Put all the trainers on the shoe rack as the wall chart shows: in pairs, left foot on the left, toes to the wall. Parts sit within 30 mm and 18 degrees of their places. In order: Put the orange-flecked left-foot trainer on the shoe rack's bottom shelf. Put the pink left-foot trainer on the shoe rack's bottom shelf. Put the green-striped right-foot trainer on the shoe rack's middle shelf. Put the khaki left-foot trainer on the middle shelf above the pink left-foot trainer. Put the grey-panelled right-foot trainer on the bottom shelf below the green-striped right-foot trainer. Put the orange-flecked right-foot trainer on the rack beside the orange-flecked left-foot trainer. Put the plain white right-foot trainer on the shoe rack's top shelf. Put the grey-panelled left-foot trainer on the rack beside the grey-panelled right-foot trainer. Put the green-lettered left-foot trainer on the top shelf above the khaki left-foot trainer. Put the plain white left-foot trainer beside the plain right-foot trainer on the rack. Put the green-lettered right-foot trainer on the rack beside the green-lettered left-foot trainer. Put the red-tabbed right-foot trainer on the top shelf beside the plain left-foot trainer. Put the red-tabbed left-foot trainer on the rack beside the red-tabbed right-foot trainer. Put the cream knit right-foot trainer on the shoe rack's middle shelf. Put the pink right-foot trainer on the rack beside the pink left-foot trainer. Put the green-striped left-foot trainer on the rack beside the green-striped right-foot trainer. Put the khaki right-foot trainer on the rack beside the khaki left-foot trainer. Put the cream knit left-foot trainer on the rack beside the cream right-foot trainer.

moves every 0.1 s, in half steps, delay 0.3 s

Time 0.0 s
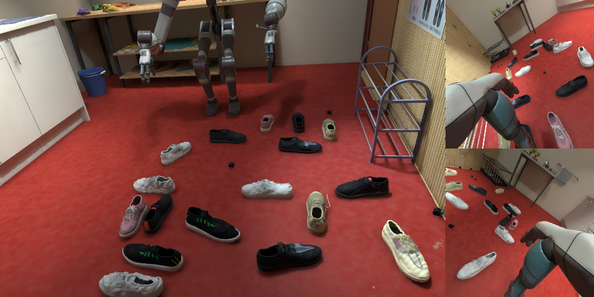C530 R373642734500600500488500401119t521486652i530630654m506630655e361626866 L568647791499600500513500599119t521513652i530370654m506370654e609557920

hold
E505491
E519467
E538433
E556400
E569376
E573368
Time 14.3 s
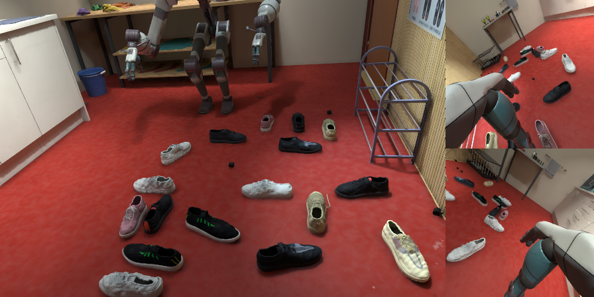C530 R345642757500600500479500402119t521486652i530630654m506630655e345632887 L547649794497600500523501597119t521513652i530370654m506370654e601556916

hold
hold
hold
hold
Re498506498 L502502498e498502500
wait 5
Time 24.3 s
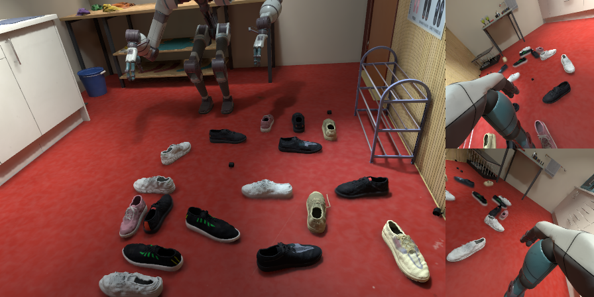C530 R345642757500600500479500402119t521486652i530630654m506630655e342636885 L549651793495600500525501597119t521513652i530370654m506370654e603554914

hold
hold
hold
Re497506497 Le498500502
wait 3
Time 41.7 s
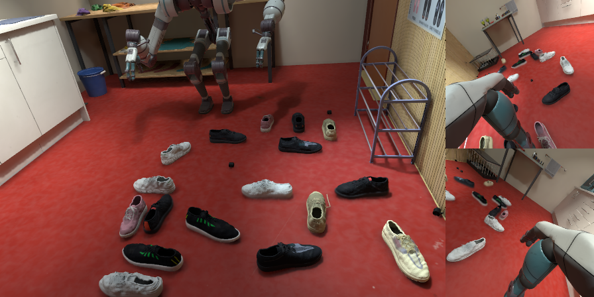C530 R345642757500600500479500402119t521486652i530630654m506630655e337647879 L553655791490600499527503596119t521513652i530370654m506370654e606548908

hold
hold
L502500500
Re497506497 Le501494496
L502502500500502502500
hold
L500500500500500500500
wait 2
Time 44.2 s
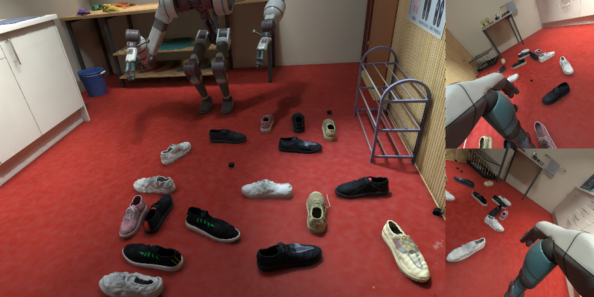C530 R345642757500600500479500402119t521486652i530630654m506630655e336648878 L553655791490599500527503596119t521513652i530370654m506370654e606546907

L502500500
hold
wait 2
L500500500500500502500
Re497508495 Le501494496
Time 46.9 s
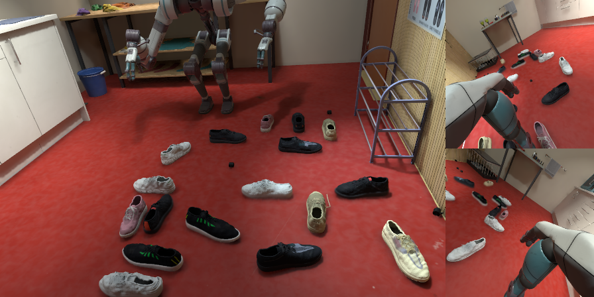C530 R345642757500600500479500402119t521486652i530630654m506630655e335650876 L554656790489599500528503596119t521513652i530370654m506370654e607543904

Re497508495 L502500500500500502500e498498498
Le498496498
hold
hold
L500502500
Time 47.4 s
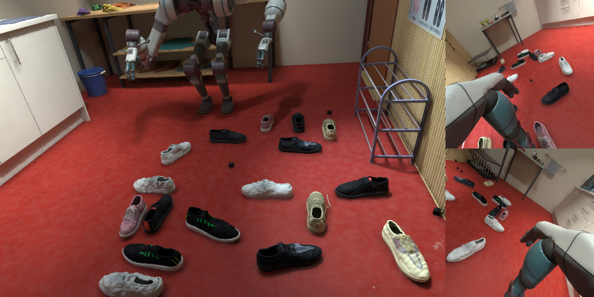C530 R345642757500600500479500402119t521486652i530630654m506630655e335651876 L554656790489599500528503596119t521513652i530370654m506370654e607543904

hold
hold
hold
hold
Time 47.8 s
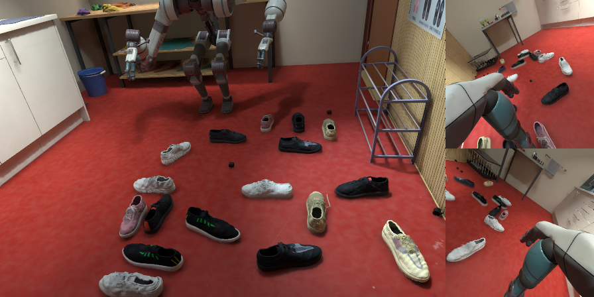C530 R345642757500600500479500402119t521486652i530630654m506630655e335651875 L555656790488599500528503596119t521513652i530370654m506370654e607543904

Re497504497 Le499494496
L502500500
hold
hold
hold
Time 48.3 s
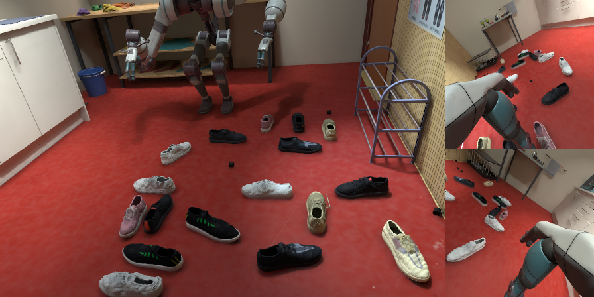C530 R345642757500600500479500402119t521486652i530630654m506630655e335651875 L555656790488599500528503596119t521513652i530370654m506370654e607543904

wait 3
L500502500
Re497506497 Le499496496
hold
hold
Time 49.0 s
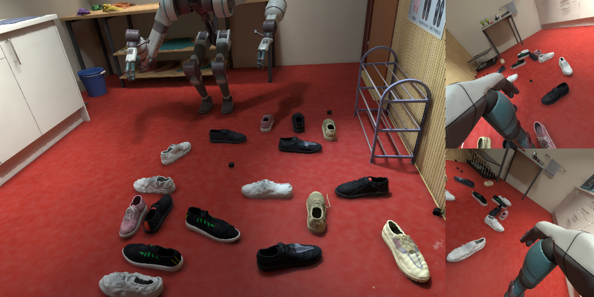C530 R345642757500600500479500402119t521486652i530630654m506630655e335652875 L555656790488599500528503596119t521513652i530370654m506370654e607542903

hold
hold
hold
L502500498
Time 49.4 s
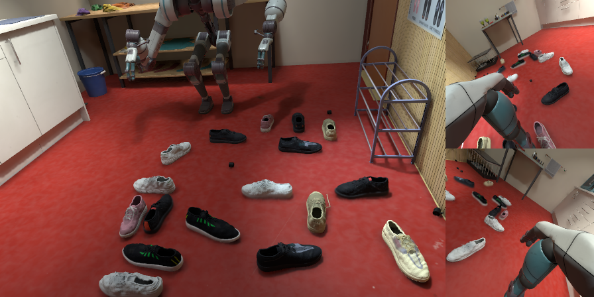C530 R345642757500600500479500402119t521486652i530630654m506630655e334652874 L555657790488599500528503596119t521513652i530370654m506370654e607541903

hold
L502502500
hold
L500500500
hold
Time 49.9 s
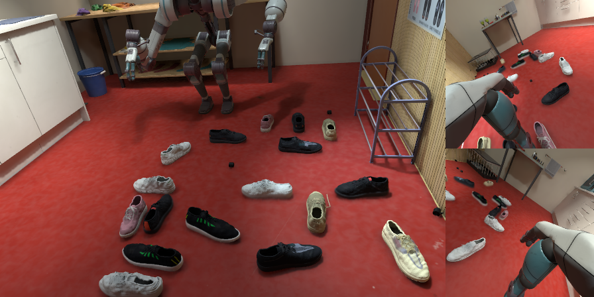C530 R345642757500600500479500402119t521486652i530630654m506630655e334652874 L555657790488599500528503596119t521513652i530370654m506370654e607541902

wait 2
L500500500498500502500
Re497506497 Le499490494
L502502500
hold
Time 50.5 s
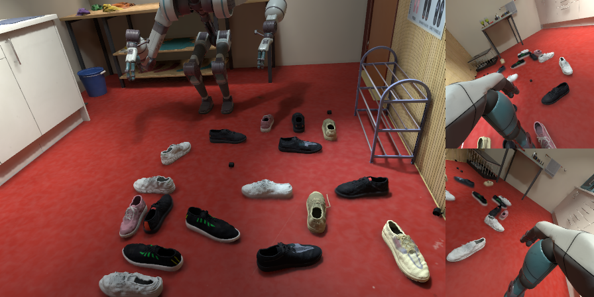C530 R345642757500600500479500402119t521486652i530630654m506630655e334652874 L555657790488599500528503596119t521513652i530370654m506370654e607541902

hold
hold
hold
hold
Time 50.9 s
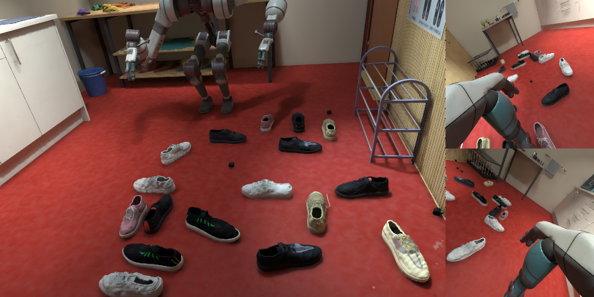C530 R345642757500600500479500402119t521486652i530630654m506630655e334653874 L555657790487599499528504596119t521513652i530370654m506370654e607540901

hold
Re497506495 L502500500500502500500e499492494
Le498494492
hold
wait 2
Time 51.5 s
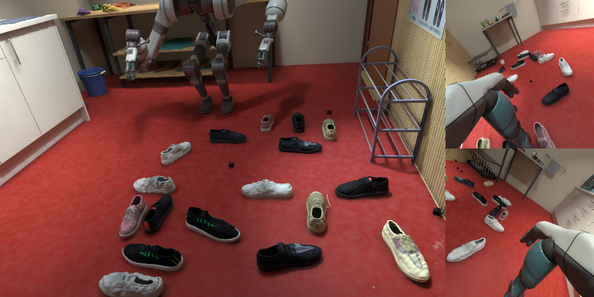C530 R345642757500600500479500402119t521486652i530630654m506630655e334653874 L556657790487599499528504596119t521513652i530370654m506370654e607540901

hold
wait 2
L500502500e501494494
L502502500e500492492
hold
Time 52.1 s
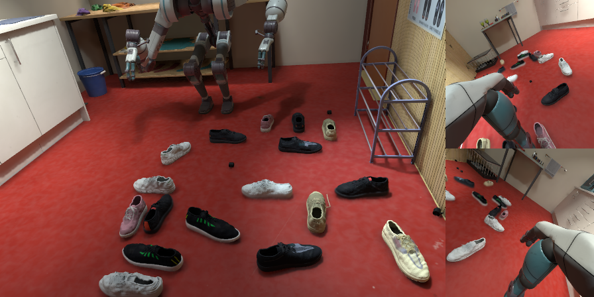C530 R345642757500600500479500402119t521486652i530630654m506630655e333654873 L556657790487599499529504596119t521513652i530370654m506370654e607539901

hold
hold
hold
hold
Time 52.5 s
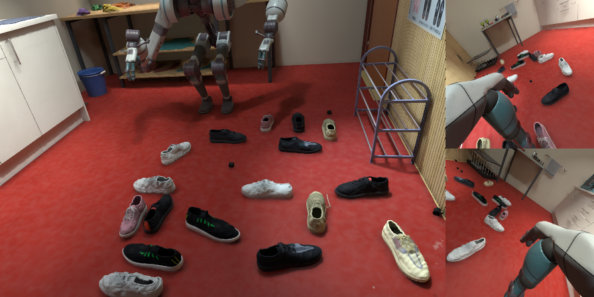C530 R345642757500600500479500402119t521486652i530630654m506630655e333655872 L556657790487599500528504596119t521513652i530370654m506370654e607538900

hold
hold
L502502500
hold
L500500500500500502500
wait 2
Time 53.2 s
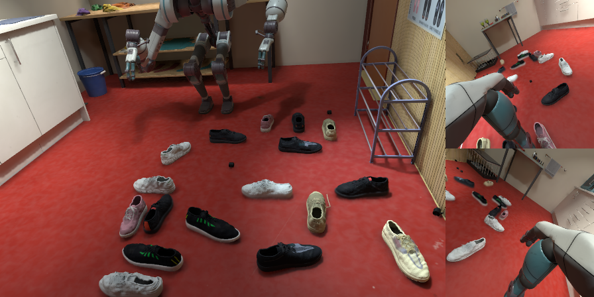C530 R345642757500600500479500402119t521486652i530630654m506630655e333655872 L556657790487599499528504596119t521513652i530370654m506370654e607538900

hold
Re497504497 Le498498498
hold
L502502500
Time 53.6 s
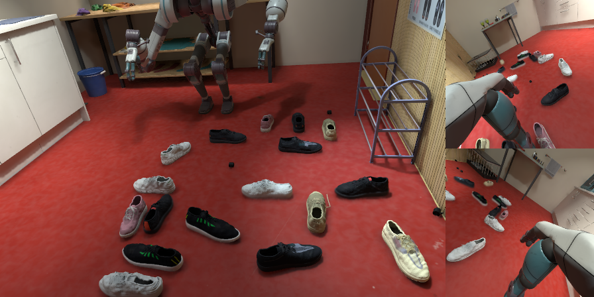C530 R345642757500600500479500402119t521486652i530630654m506630655e333655872 L556657790486599500528504596119t521513652i530370654m506370654e607537899

hold
hold
hold
Re497506497 Le499494494
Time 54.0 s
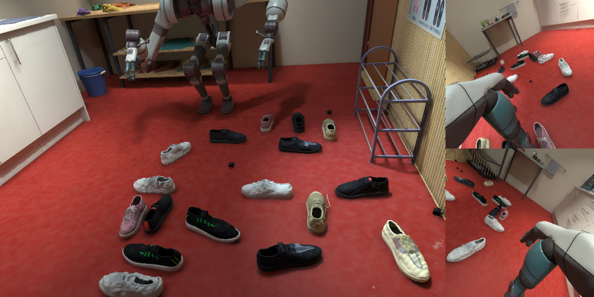C530 R345642757500600500479500402119t521486652i530630654m506630655e332655872 L556657790486599500528504596119t521513652i530370654m506370654e607537898

hold
hold
Re497504497 L502500500e500492492
Le500492492
hold
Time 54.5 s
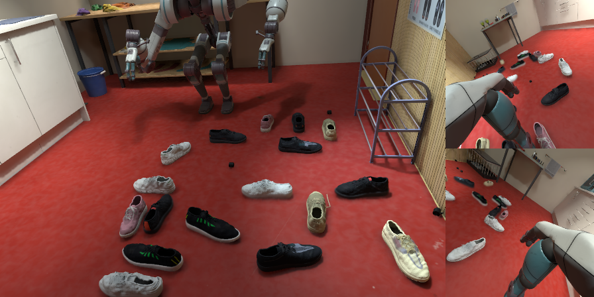C530 R345642757500600500479500402119t521486652i530630654m506630655e332656871 L556658790486599500528504596119t521513652i530370654m506370654e607536898

hold
hold
hold
hold
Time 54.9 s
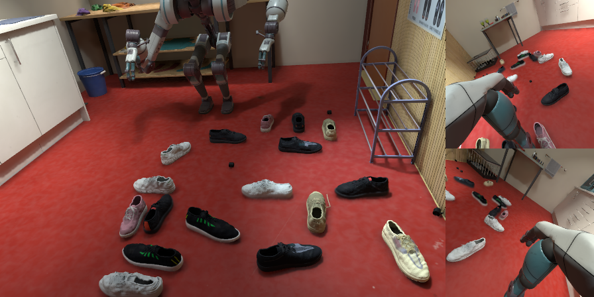C530 R345642757500600500479500402119t521486652i530630654m506630655e332656871 L556658789486599500528504596119t521513652i530370654m506370654e607535896

Re497506497 L502502500e500492492
Le500490490
Le499494494
Le500500500
Le500502502
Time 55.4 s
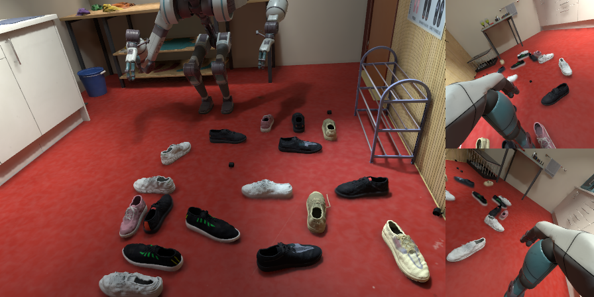C530 R345642757500600500479500402119t521486652i530630654m506630655e332657871 L557658790486599500528504596119t521513652i530370654m506370654e607534896

Le500500500
Le500500500
Le500500500
R500500500
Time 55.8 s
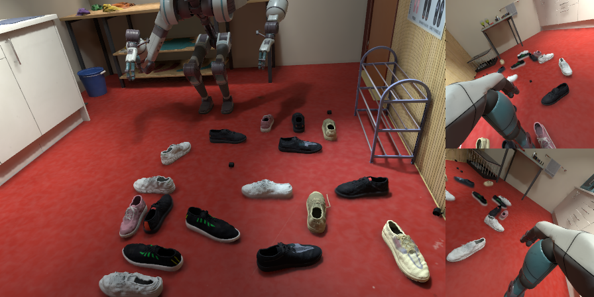C530 R345642757500600500479500402119t521486652i530630654m506630655e331657870 L557658789486599500528504596119t521513652i530370654m506370654e607534895

hold
hold
hold
hold
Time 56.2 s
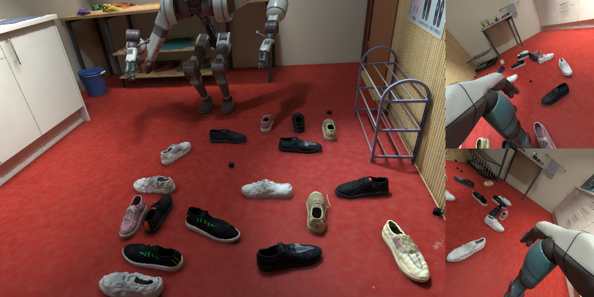C530 R345642757500600500479500402119t521486652i530630654m506630655e331657870 L557658789486599500528504596119t521513652i530370654m506370654e607534895

hold
L502500500500502502500
Re497504497 Le500490490
L500502500500500500500e497502503
Le495506507
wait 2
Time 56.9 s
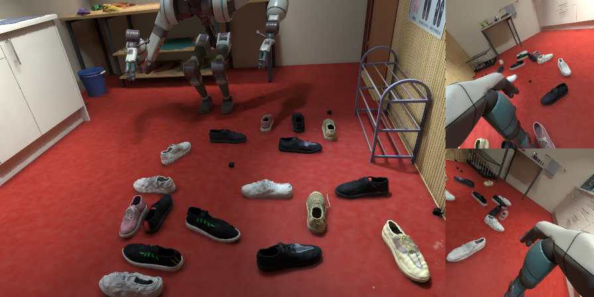C530 R345642757500600500479500402119t521486652i530630654m506630655e331657870 L557658789486599500529504596119t521513652i530370654m506370654e607532893

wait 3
L502500500e498502500
Le497502503
L502502500e497502503
Le498502500
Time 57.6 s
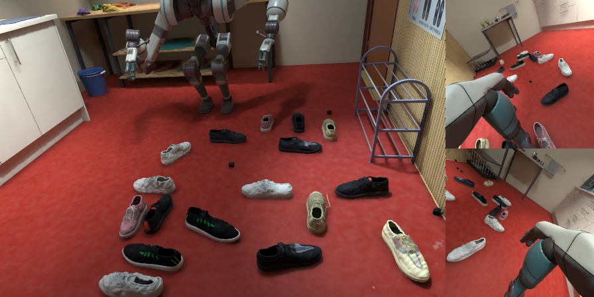C530 R345642757500600500479500402119t521486652i530630654m506630655e331658870 L557658789486599500529504596119t521513652i530370654m506370654e607532894

Le498504500
Le500500500
Le500500500
Le500500500
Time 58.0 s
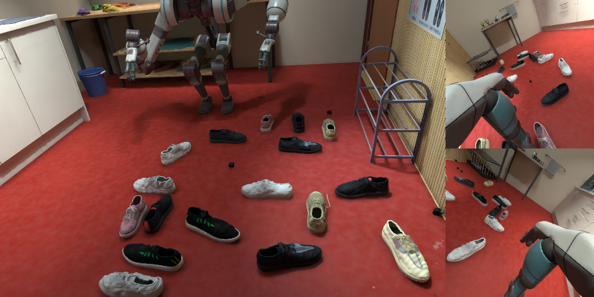C530 R345642757500600500479500402119t521486652i530630654m506630655e331658869 L557658789486599500529505596119t521513652i530370654m506370654e606533895

Le500500500
Le500500500
Le500500500
Le500500500
Le500500500
Le500500500
Le500500500
Le500498498
L500500500500500502500e498502500
Le498502502
L502500500
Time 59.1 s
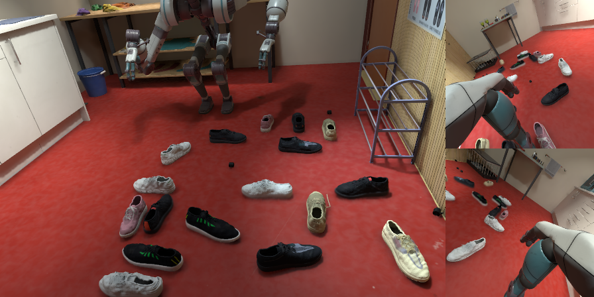C530 R345642757500600500479500402119t521486652i530630654m506630655e330658869 L557658789486599500529505596119t521513652i530370654m506370654e606533895

hold
Le498502500
hold
hold
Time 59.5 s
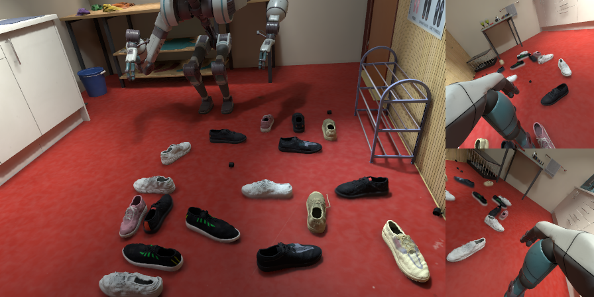C530 R345642757500600500479500402119t521486652i530630654m506630655e330659869 L557658789485599500529505596119t521513652i530370654m506370654e606533895

Le498502502
hold
hold
hold
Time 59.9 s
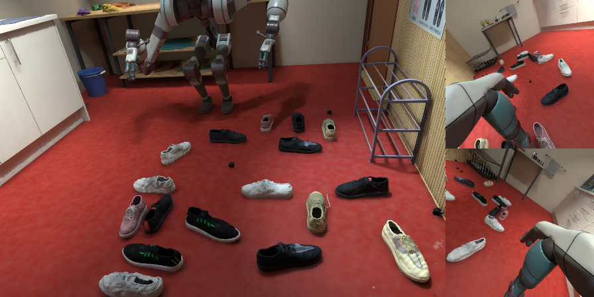C530 R345642757500600500479500402119t521486652i530630654m506630655e330659868 L557658789485599500529505596119t521513652i530370654m506370654e606533895

Le498500502
L502502500e498502500
L502502500500502500500e496502501
Le497502503
hold
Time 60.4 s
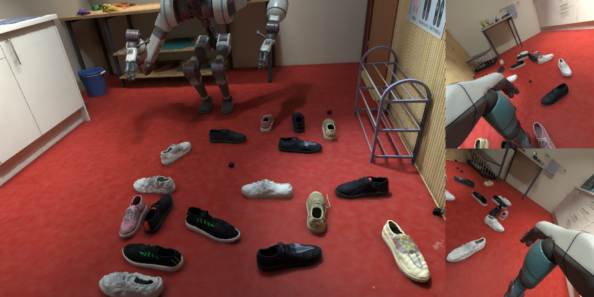C530 R345642757500600500479500402119t521486652i530630654m506630655e330659868 L557658789485599500529505596119t521513652i530370654m506370654e605534895

hold
hold
hold
R500500500
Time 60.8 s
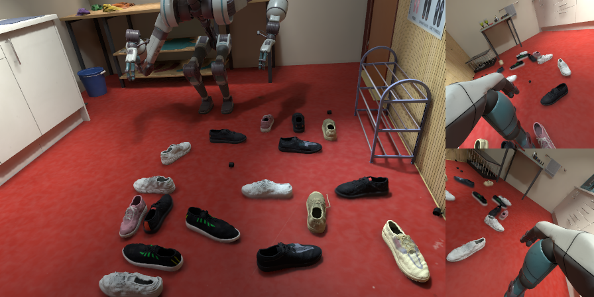C530 R345642757500600500479500402119t521486652i530630654m506630655e330660867 L558658789485599500530505595119t521513652i530370654m506370654e605534896

L502500500e498500500
Le497502503
Le495506503
hold
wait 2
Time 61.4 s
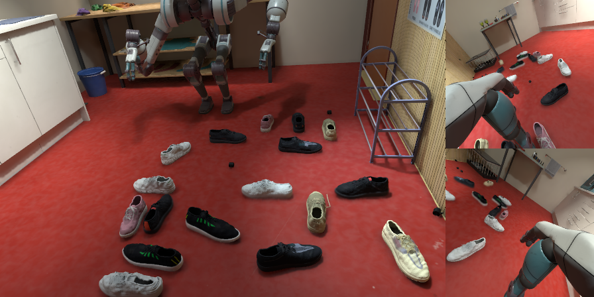C530 R345642757500600500479500402119t521486652i530630654m506630655e329660867 L558659789485599500530505595119t521513652i530370654m506370654e605534896

hold
R511510493500500498500t500503501i500497501m500497500 L505508487500496500500t500497501i500503501m500503500e499548525
R524522486499500496500t500505501i500495501m500495500 L512518473500490498500t500496501i500505501m500505500e495602548
R534530480498500492500m500495500 L518526461499486494500t500496501m500505500e495630548
R539536475498500492500t500504501i500495500m500495500 L520530454498484492500t500496501i500505500m500505500e495634532
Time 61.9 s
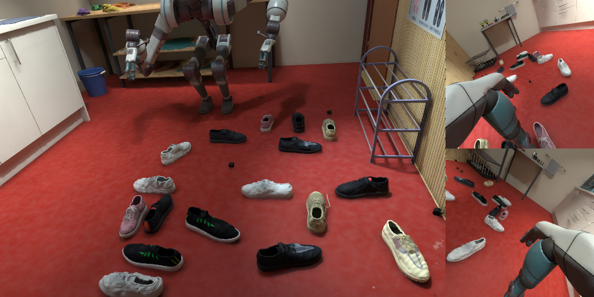C530 R345642757500600500479500402119t521486652i530630654m506630655e329661867 L558658789485599500530505595119t521513652i530370654m506370654e604534896

R541540472498500492500t500504501i500499500m500499500 L523532450498482490500t500496501i500501500m500501500e496630517
R547544471498500490500t500501500m500499500 L527538447498480490500t500499500m500501500e493634504
R553548470497500488500t500501500i500499500m500499500 L530542442499476488500t500498500i500501500m500501500e494636491
R558554466495500489500t500506501i500495501m500497500e529514500 L531544438499474488500t500493501i500506501m500503500e491638479
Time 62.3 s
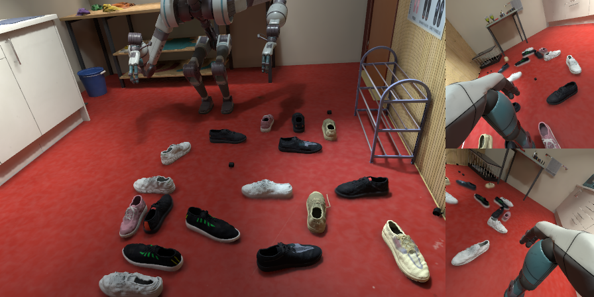C530 R352648753504600499479500402112t522492653i530624655m506625654e334664866 L561664782488599498521504598113t522509653i530376655m506375654e604558905

R564558465495500487500t500512502i500491501m500495500e558530501 L534548435499472486500t500499500i500501500m500502500
R568562466495500487500t500499500i500501500m500499500e574538502 L538554434501470485500
R576568466496500484500t500495499e577536505 L539560436500466484500
R579572468496498484500i500505499e568528509 L538562440502464483500
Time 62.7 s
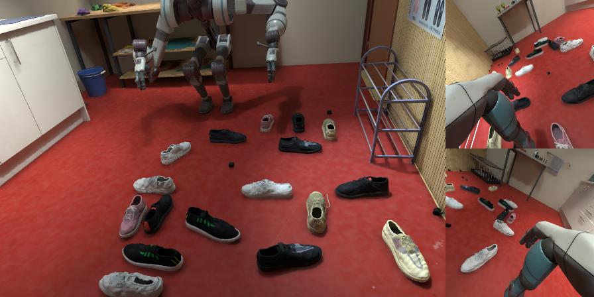C530 R364659745512599498479500402104t522496654i530620655m506622654e345671864 L569674768497600496503504600104t522504654i530380655m506378654e602593901

R582572471496500484500 L534562451504464483500
R585572475495500485500 L532562458504466483500
R586572481495500485500 L525562468506466482500
R587572484495500485500 L519562477507464484500
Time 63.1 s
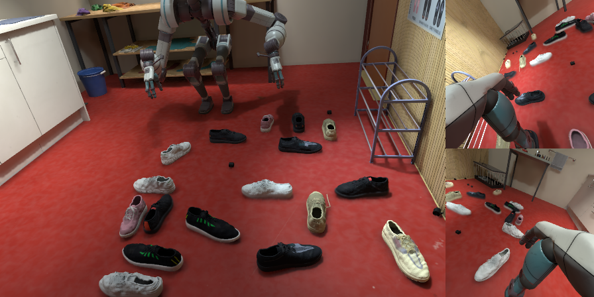C530 R379671739522597496479501402106t521495654i530622655m506622654e357676865 L576685756507600498481503598107t522505654i530378655m506378654e599613893

R588570490496500484500 L511560487509464484500
R589570494496500484500 L505560497509464486500
R589570496495500485500e527504529 L497558505511466485500
R591570502495500485500e515500529 L491560514511466487500
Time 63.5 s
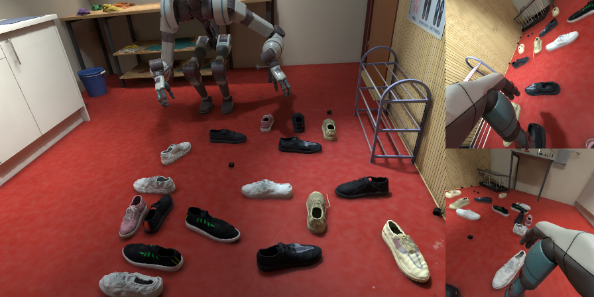C530 R397686734533594493479500402108t521494654i530622655m506622654e371681868 L582698749518598506457503590107t522506654i530378655m506378654e593633881

R590568506496500484500e511498528 L482558520513464487500
R591566510496500484500e510498524 L474558529514464489500
R591566512495500485500e503498522 L464556533514466489500
R592568516495500485500e502498518 L456558541516466490500
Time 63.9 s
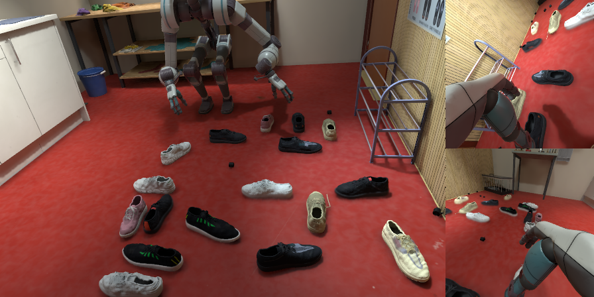C530 R417701733543590491480500402108t521494654i530622655m506622654e379682873 L583710750525595518435502576107t522506654i530378655m506378654e583649872

R590566519496500484500e517500519 L447556545517464492500
R591566520496500484500e511500512 L441554548517464492500
R591564522496500484500e514500509 L433554550517466494500
R589564523497500486500e507500503 L429556551518466496500e407550486
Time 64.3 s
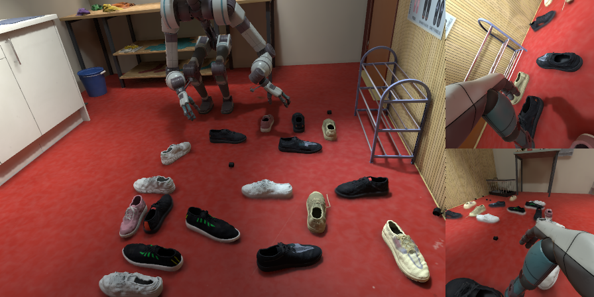C530 R437714736552585489480500402108t521494654i530622655m506622654e381682877 L576721757525591534418502557107t522506654i530378655m506378654e570661865

R585566522497500486500e515502501 L438562543514472497500e383552498
R572570521497500488500e527504502 L450570534512480497500e391542500
R551574515498500492500e529504500 L472570521508490498500
R529574510499500496500e517504494 L490562509504496499500
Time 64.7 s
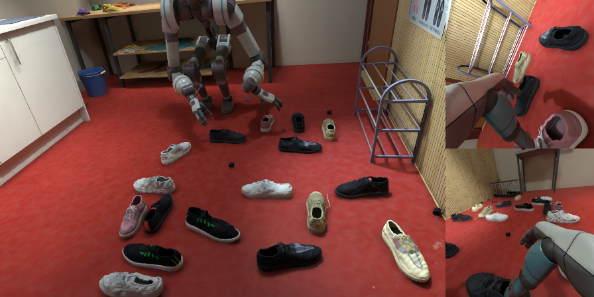C530 R457728740561578488480500402108t521494654i530622655m506622654e385682879 L563732767519585549406501534107t522506654i530378655m506378654e553672861

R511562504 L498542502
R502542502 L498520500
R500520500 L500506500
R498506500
